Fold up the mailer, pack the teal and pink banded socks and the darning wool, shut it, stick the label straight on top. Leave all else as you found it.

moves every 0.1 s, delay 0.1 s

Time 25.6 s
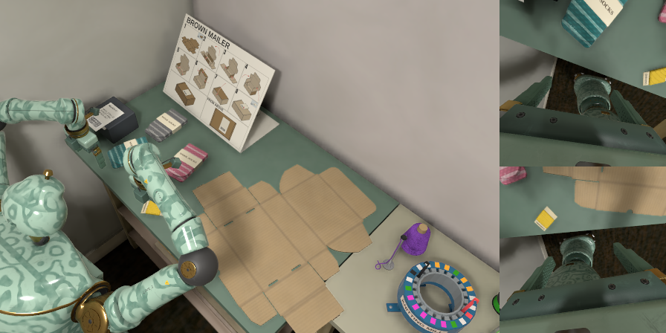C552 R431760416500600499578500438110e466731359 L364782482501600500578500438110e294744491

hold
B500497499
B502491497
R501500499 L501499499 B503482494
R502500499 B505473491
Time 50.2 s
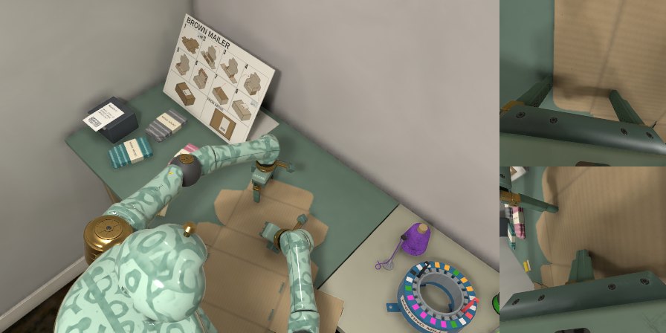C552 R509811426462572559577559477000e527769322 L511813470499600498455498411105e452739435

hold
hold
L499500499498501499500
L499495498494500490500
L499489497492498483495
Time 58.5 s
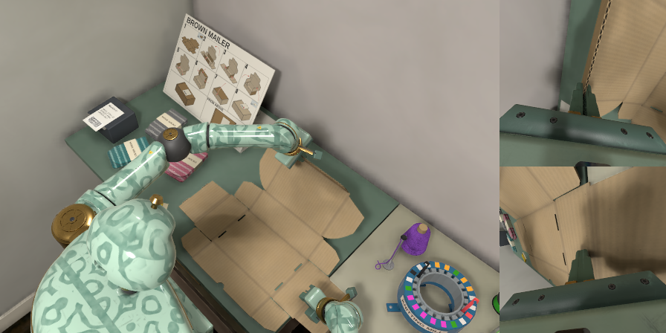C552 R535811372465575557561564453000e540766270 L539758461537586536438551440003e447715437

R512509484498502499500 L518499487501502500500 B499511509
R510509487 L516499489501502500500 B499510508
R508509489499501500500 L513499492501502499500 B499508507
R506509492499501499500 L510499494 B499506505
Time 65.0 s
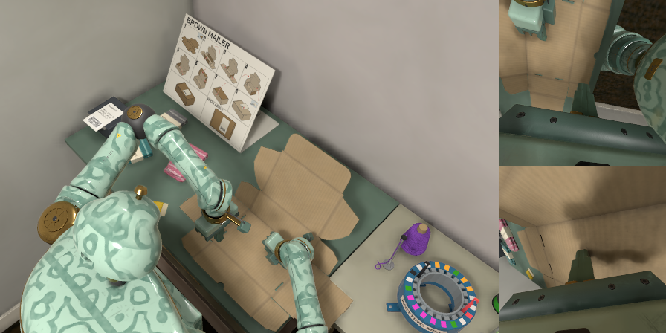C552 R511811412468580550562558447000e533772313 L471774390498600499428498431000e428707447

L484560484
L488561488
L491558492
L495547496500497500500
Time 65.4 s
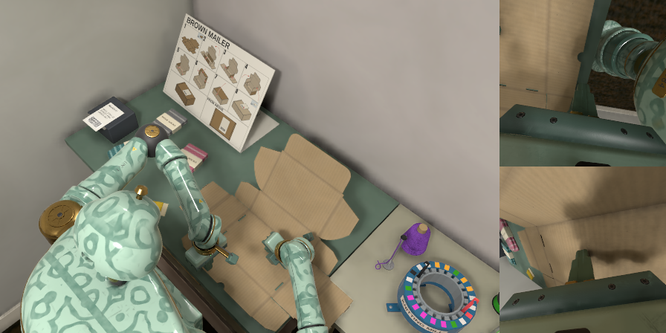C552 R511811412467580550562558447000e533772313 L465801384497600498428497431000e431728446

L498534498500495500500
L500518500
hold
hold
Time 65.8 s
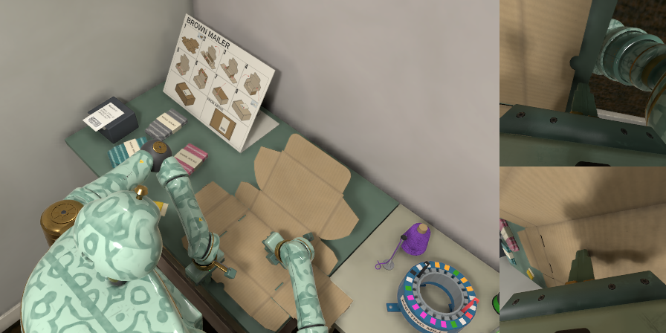C552 R511811412467580550562558447000e533772313 L465810383497600498431497427000e431735445

hold
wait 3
L501500502
L502500502500499500500
hold
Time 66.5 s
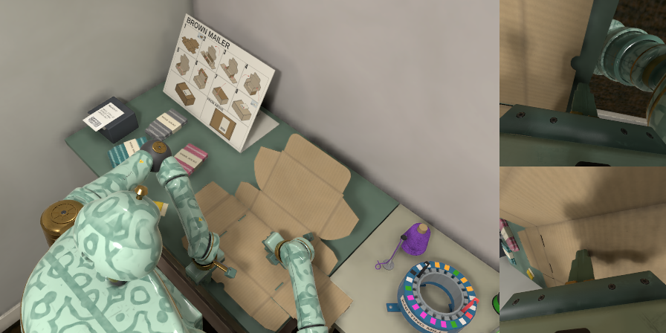C552 R511811412467580550562558447000e533772313 L465810384497600498432497427000e431735445

hold
L499504501
L499508502
L499509503
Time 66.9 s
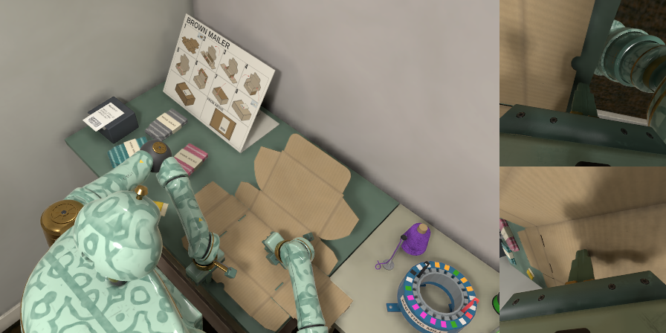C552 R511811412467580550562558447000e533772313 L465811384497600498432497427000e430736445

L499509503
L502505504
L505502505
L507502507
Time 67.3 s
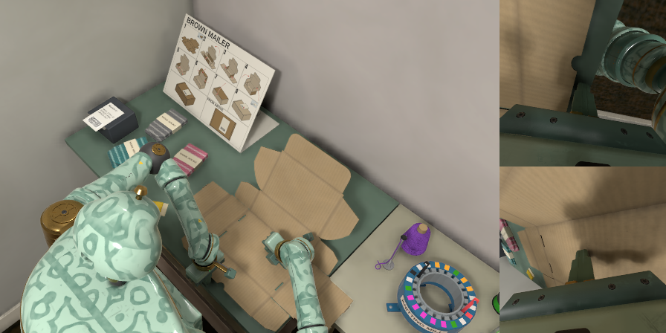C552 R511811412468580550562558447000e533772313 L465813384497600498432496427000e429737445

L508502509
hold
hold
hold
L504501504
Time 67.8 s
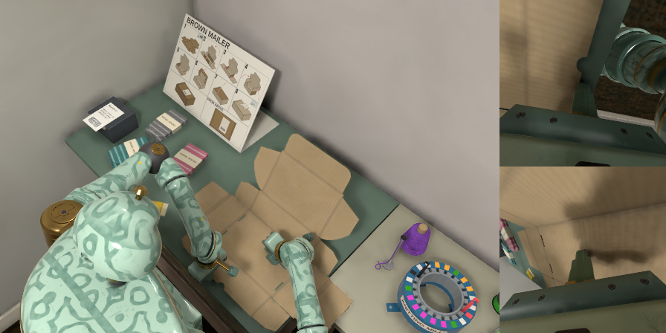C552 R511811412468580550562558447000e533772313 L466813386497600497432496427000e429737445

L504500504499500498500
L504494504493499492500
L504487505488500486500e456510517
L505481507491506489500
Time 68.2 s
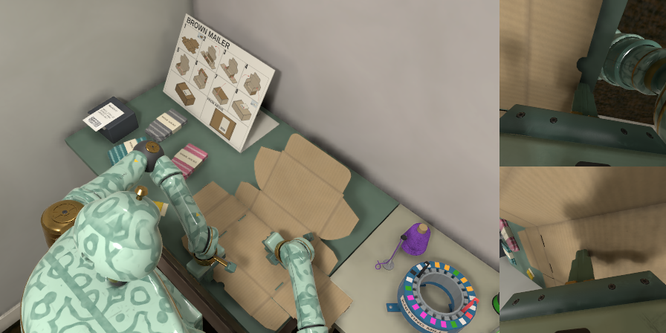C552 R511811412468580550562558447000e533772313 L466810386507599487431495428000e419739449

L507477509499511494500
L513474512505507499500
L517473516509501503500
L522476520511497506500
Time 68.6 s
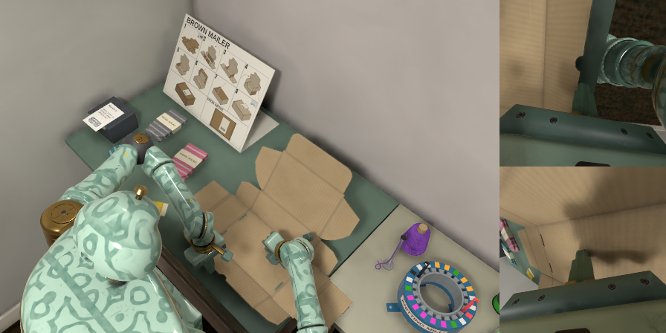C552 R511811412468580551562558447000e533772313 L469800390507599490425499434000e421730451

L525482522510495508500
L528490525506496505500
L529497527
L527504528
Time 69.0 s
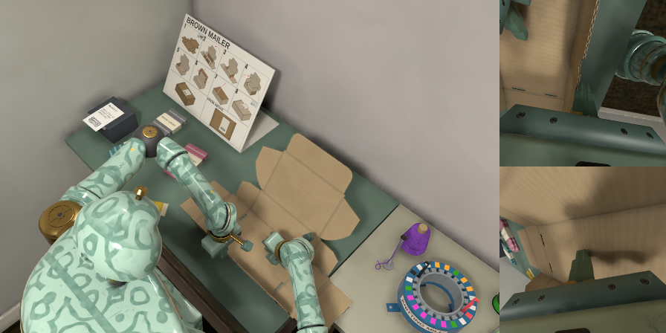C552 R511811412468580551562558447000e532772313 L480794399499600500428499430000e429722448

L526510527
L523515524
L518517519
L512515513
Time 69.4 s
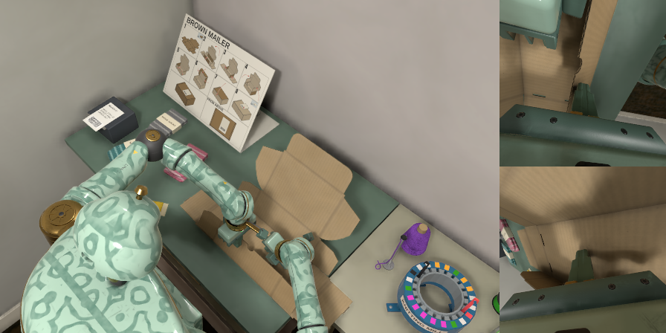C552 R511811412468580550562558447000e533772313 L490799409499600499428499431000e430727447

L507511508
hold
L502504503
hold
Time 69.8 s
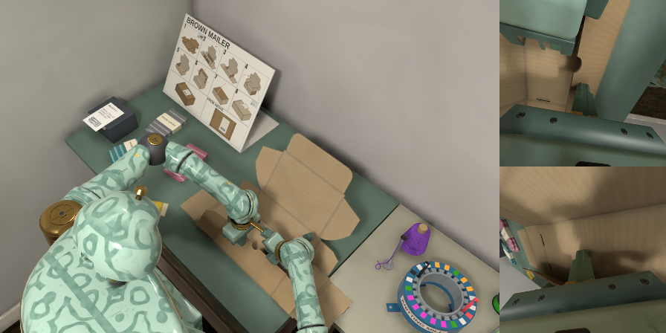C552 R511811412468580551562558447000e532772313 L491801410500600500428500431000e431729446

hold
hold
hold
L501503502
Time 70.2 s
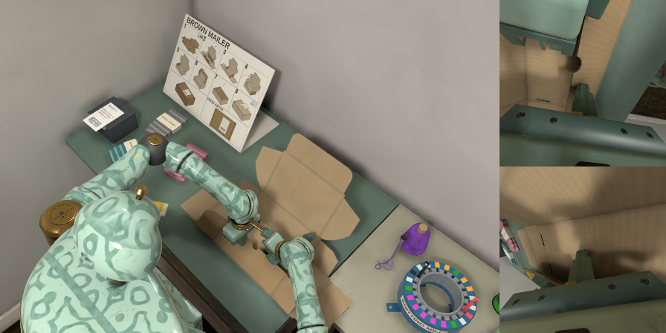C552 R511811412468580551562558447000e532772313 L491801410500600500428500431000e431729446

hold
hold
L490491494497487498500
L478481485495473496500
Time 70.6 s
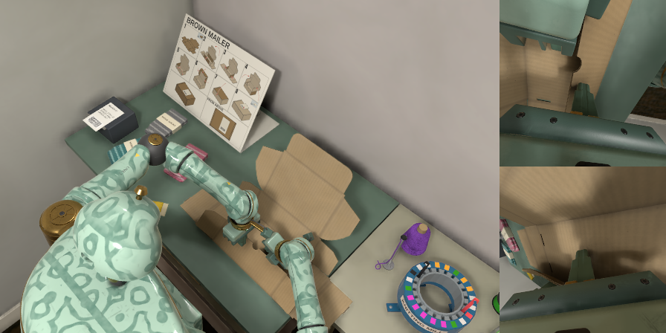C552 R511811412467580551562558448000e533772313 L490800409501600498434499425000e429727447

L469483482494466496500
L465489482492464496500
L459498489488464496500
L454505498484466496500
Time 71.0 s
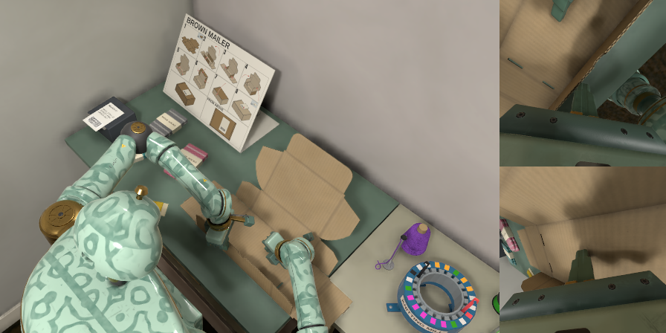C552 R511811412467580551562558448000e533772313 L474795403511599488480491403000e413724454

L454509504482468495500
L458511507480469495500
L467515515477472495500
L475520523475475495500
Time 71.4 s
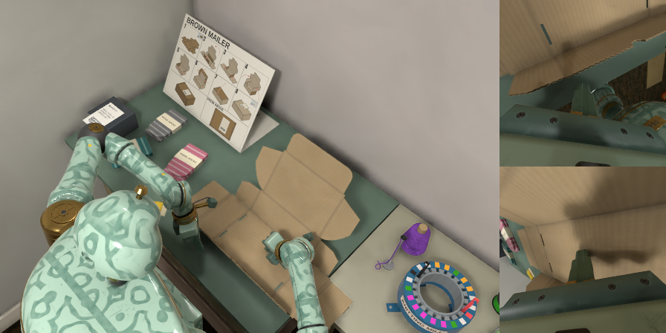C552 R511811412468580550562558447000e533772313 L455801408531588465526456414000e378732456

L479521528474475496500
L483520530475476496500
L498514534482482497500
L515506536489490499500
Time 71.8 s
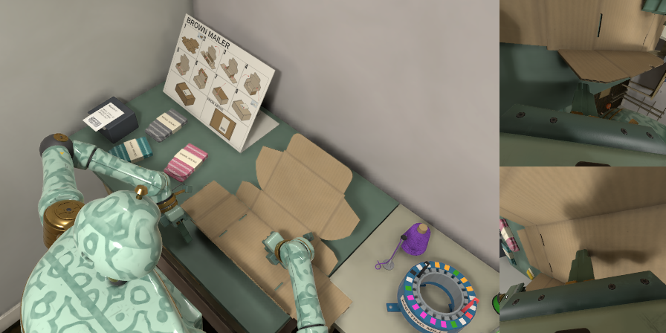C552 R511811412468580550562558447000e533772313 L450808420547574452545433442000e360735450

L526499531493495501500
L531494525496497501500
L535491515
L537489504
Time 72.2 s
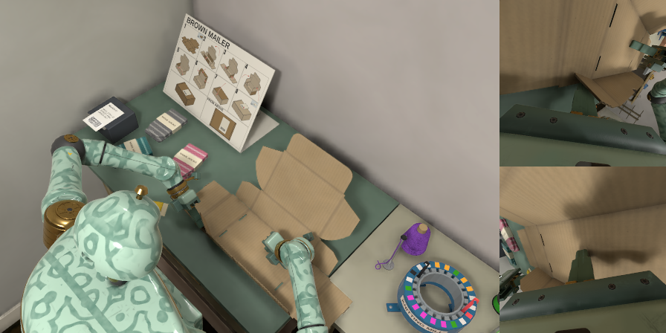C552 R511811412468580550562558447000e533772313 L465805431549571449549429449000e370737453

L537491492
L534496482
L526502473500499500500e523502503
L517505468e518501502
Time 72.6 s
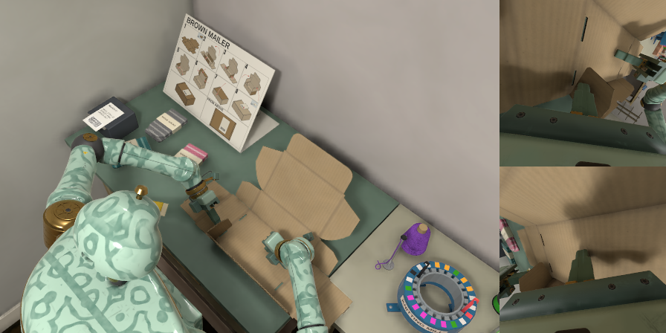C552 R511811412468580550562558447000e533772313 L478804421549571449549429449000e383738455

L507508469e511502501
L501509473
L499506484
hold
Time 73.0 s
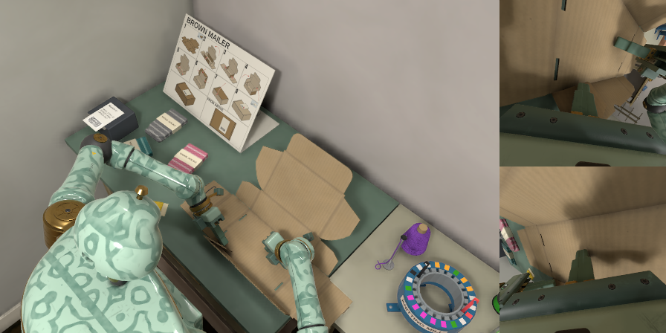C552 R511811412468580550562558447000e533772313 L478807412549571449549429449000e386739455

hold
L500500504
L500494524
L496489544
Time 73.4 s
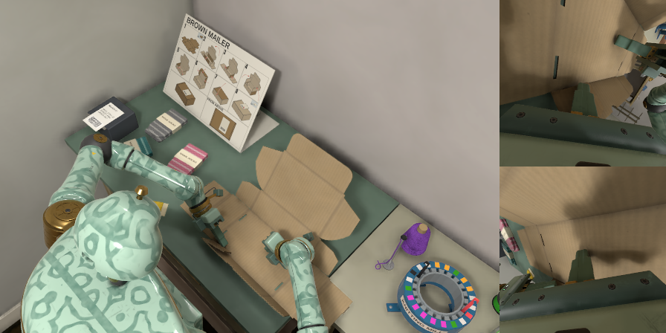C552 R511811412467580550562558448000e533772313 L478806416549571449549429449000e385739455

L483491548
L472496540
L479499523
L493501508
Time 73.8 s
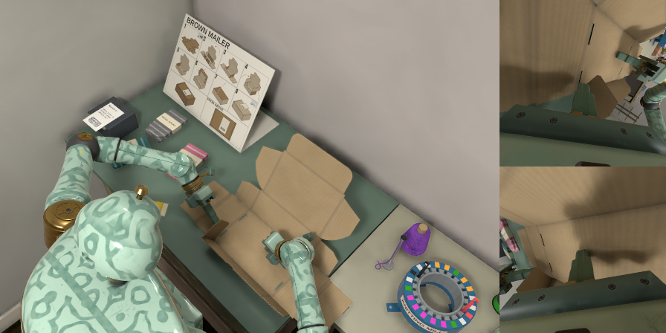C552 R511811412468580550562558447000e533772313 L469803433549571449549429449000e375737454

L501501501
hold
hold
hold
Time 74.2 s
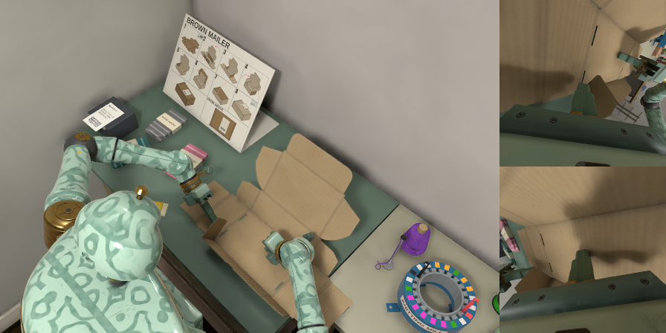C552 R511811412468580550562558447000e533772313 L470803433549571449549429449000e375737454

hold
L501502500
hold
L500501501
hold
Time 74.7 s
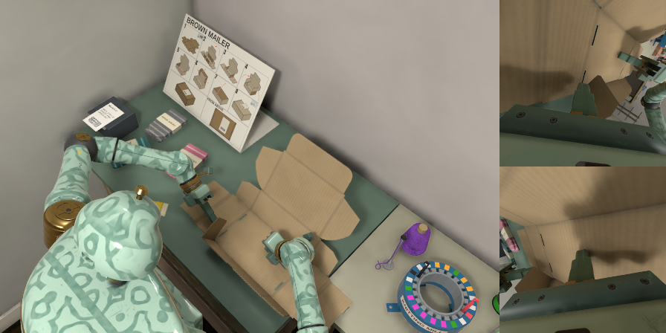C552 R511811412468580550562558447000e533772313 L470804432549571449549429449000e376737454

hold
L506502524502501497500
L510503547505501495500
L511503556506501495500
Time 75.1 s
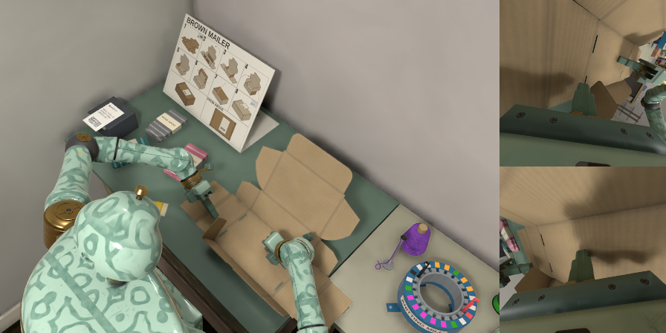C552 R511811412468580550562558447000e533772313 L472804442552570451546429446000e378739454

L512504555505500495500e520505501
Re494506500 L516504551505500495500
L520504547504500496500e533514498
L525505541503500498500e542520495
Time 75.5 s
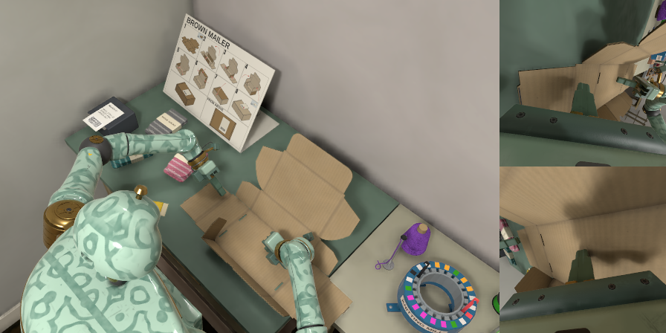C552 R511811412468580550562558447000e532772313 L478805465556570455540430442000e389743454

L529506533e551520491
L530506523e554515488
L529507512e550509486
L527506495e530507489
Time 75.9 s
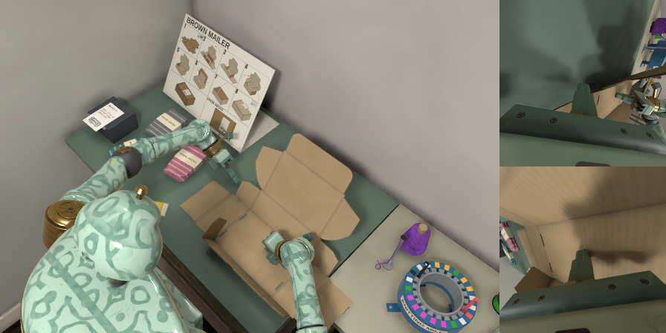C552 R511811412467580550562558447000e532772313 L492808474556570456540430441000e412749449

L523505481500500501500e507507495
L504504473497500504500e483506502
L484503470494499506500e465506508
L481497465496500504500e457502508
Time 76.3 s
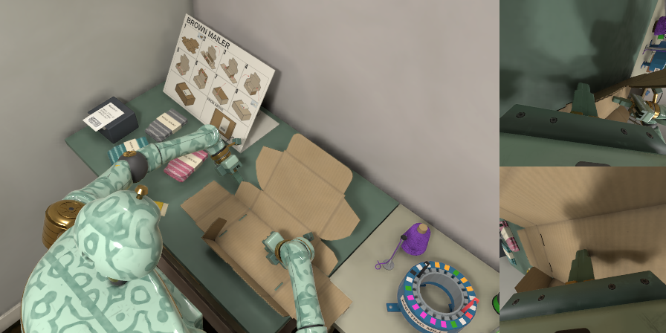C552 R511811412468580550562558447000e532772313 L490808463553570453545430445000e406752449

L486491463
L495487463501501499500
L503487464503501497500
L513491467503501496500
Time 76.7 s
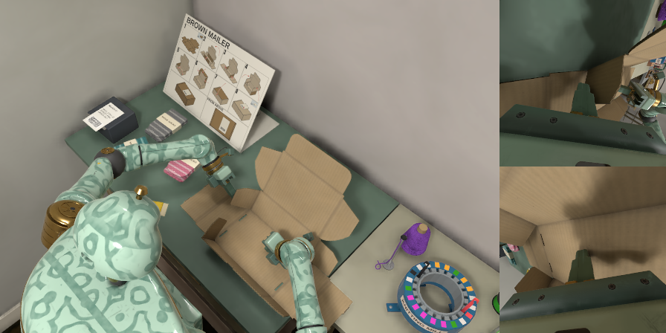C552 R511811412467580550562558447000e532772313 L489803449554571455543430442000e391751451

L521496470503500496500
L528503477503500497500
L531508485502500497500
L530512493
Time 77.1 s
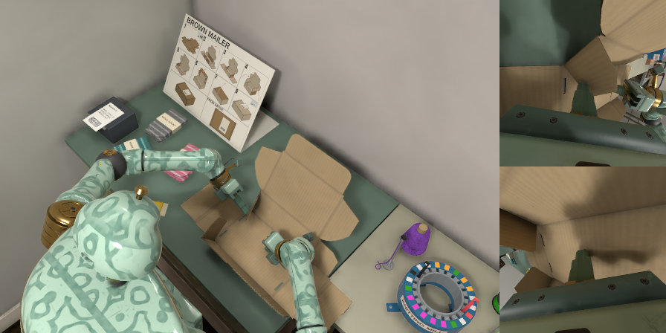C552 R511811412468580550562558447000e532772313 L501804438558569458539430439000e397753450

L525513499
L514508501
L505503501
hold
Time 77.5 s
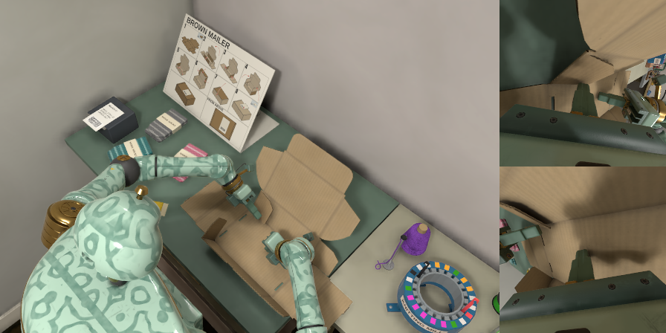C552 R511811412468580550562558447000e532772313 L506807438558569458539430440000e404756448

hold
hold
L497499502
L480491503499500501500
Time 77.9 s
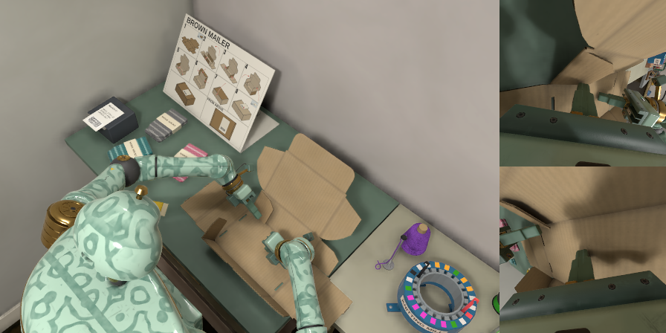C552 R511811412467580550562558447000e532772313 L505806438558569458539430439000e403755448

L462484508498500502500
L456486519497500503500
L460492526498500504510
L467490516508498505508
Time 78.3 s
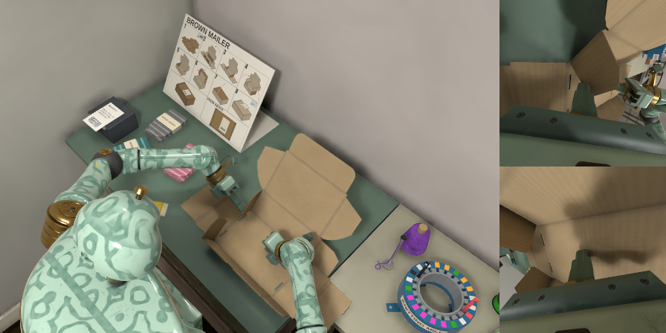C552 R511811412467580550562558447000e532772313 L487801446555572458543432440008e388751451

L472483501520496506510
L475478490526495506500
L478478485528494506518
L488484483528492507500
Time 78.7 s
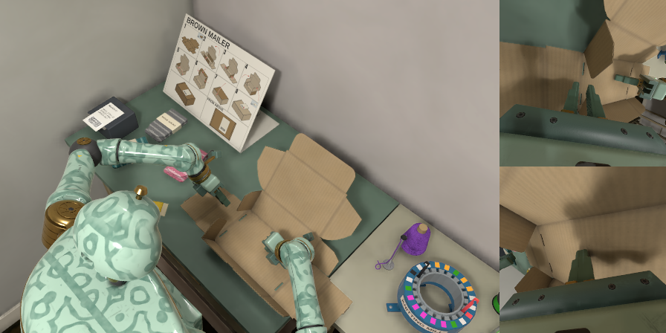C552 R511811412468580550562558447000e532772313 L476791441551586495553464423031e376740454

L499489482527490508517
L507493481527488508500
L510494481525488507500
L508496488516493504500
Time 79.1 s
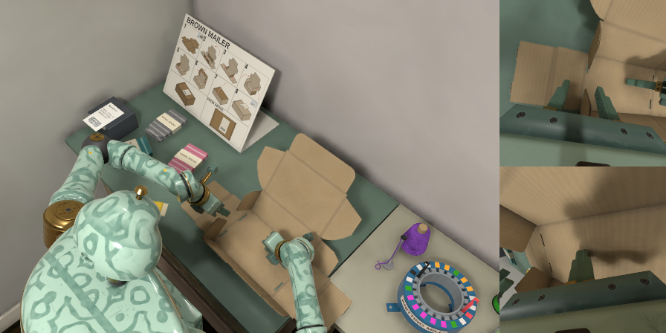C552 R511811412468580550562558447000e532772313 L477788433541585532567495426048e394740455

hold
hold
hold
L501516500
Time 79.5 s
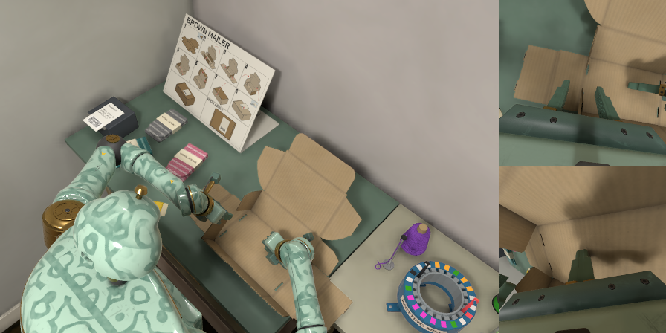C552 R511811412468580550562558447000e532772313 L478788432540584537568500427048e398740455

L501533499
L501539500e500519494
L503537501e502516494
L509525506500500500500
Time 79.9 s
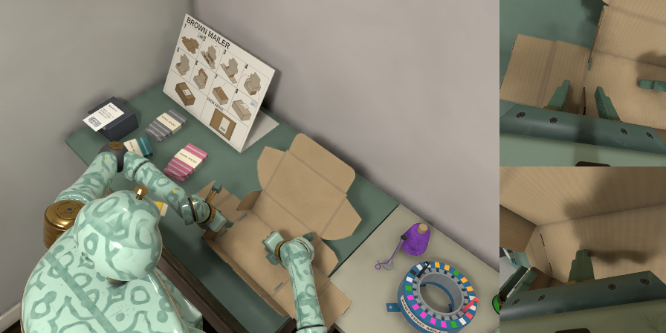C552 R511811412468580550562558447000e532773313 L479803431539584537568500427048e398748452

L514512512
L516511515
L516513516
L512513511
